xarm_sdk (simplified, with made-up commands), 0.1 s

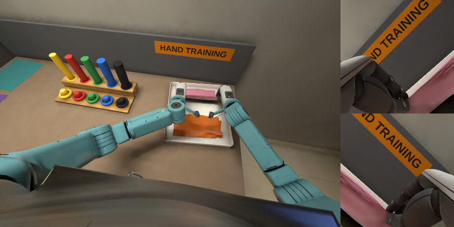R 595 -174 888, 54 3 -84, 84 5 54, 0, tips 14 37 123, 21 49 125, 4 51 124. L 584 21 887, 54 3 -84, -84 -5 -55, 0, tips 15 -36 125, 21 -49 125, 5 -47 126. Base. Head 9 57. Camera 117 10 1412, 53 8 -84, 15 -99 0
right.set_servo_cartesian([595.1, -174.0, 888.1, 147.4, 0.2, 93.3])
right.set_gripper_position(0)
right.move_thumb(13.7, 36.6, 123.5)
right.move_index(21.5, 49.3, 125.3)
right.move_middle(4.5, 51.2, 124.4)
left.set_servo_cartesian([584.1, 21.4, 887.4, -146.9, 0.1, -86.7])
left.set_gripper_position(0)
left.move_thumb(15.4, -36.1, 124.8)
left.move_index(20.8, -49.3, 125.3)
left.move_middle(4.6, -46.8, 125.7)
base.move(0.0, 0.0, 0.0)
head.move(8.5, 57.3)

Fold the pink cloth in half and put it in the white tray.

right.set_servo_cartesian([585.3, -174.4, 880.2, 146.9, -0.3, 93.3])
right.move_thumb(15.8, 42.6, 121.7)
right.move_index(20.3, 42.6, 122.4)
right.move_middle(4.5, 51.4, 123.9)
left.set_servo_cartesian([574.4, 20.9, 880.0, -146.6, -0.1, -86.6])
left.set_gripper_position(4)
left.move_thumb(16.5, -48.5, 120.9)
left.move_index(20.1, -43.0, 123.1)
left.move_middle(4.8, -43.0, 123.8)
head.move(8.4, 57.4)
